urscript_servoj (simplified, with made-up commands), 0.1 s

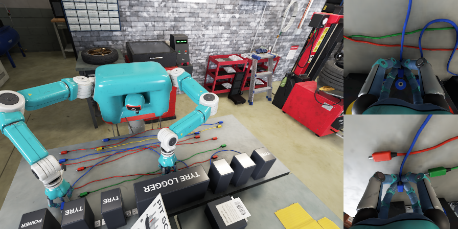R joints 89 73 -108 95 99 -57 -1, 488 -396 834, 6 -1 -100, 80 59 4, 12, tips 0 -10 119, 9 0 119, 0 15 121, -16 0 122. L joints 87 31 -82 85 82 -77 29, 508 63 859, 14 -1 -99, -72 69 -10, 12, tips 0 11 120, 8 0 119, 0 -15 122, -16 0 122. Torso joints 400. Base. Camera 972 -126 1591, -74 30 -60, 34 94 6
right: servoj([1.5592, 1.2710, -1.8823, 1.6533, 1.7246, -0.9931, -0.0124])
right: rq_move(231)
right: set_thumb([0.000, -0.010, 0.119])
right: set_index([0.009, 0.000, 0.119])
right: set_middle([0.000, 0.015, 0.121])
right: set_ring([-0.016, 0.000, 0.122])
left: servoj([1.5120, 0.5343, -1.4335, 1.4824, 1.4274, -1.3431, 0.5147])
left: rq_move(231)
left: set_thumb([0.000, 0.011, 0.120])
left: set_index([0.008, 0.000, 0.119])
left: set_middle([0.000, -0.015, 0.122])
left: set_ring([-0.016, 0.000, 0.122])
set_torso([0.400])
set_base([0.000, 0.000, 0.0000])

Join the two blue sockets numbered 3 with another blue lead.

right: servoj([1.6101, 1.2959, -1.9168, 1.6903, 1.7401, -0.9979, -0.0064])
right: rq_move(255)
right: set_thumb([0.000, -0.004, 0.116])
right: set_index([-0.002, 0.000, 0.112])
right: set_middle([0.000, -0.003, 0.111])
right: set_ring([0.003, 0.000, 0.111])
left: servoj([1.5136, 0.5367, -1.4326, 1.4864, 1.4281, -1.3443, 0.5165])
left: rq_move(255)
left: set_thumb([0.000, 0.002, 0.115])
left: set_index([-0.003, 0.000, 0.112])
left: set_middle([0.000, 0.006, 0.111])
left: set_ring([0.003, 0.000, 0.112])
set_base([0.000, 0.000, -0.0003])
